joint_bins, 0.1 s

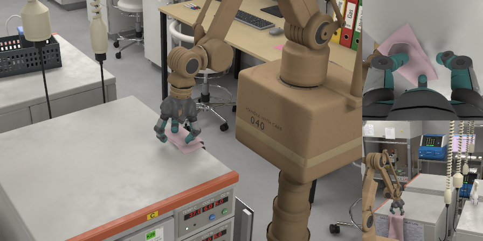R joints -2 36 148 0 82 62, 554 20 1187, 14 1 -99, 49 -87 6, 60, tips 0 -41 120, 35 20 119, -35 20 120. Torso joints 398. Camera 1254 1091 1957, -48 -72 -49, -83 56 0

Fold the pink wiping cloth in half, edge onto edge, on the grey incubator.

128 132 124 127 128 128 125 128 128 128 128 128 128 128 128 128 128
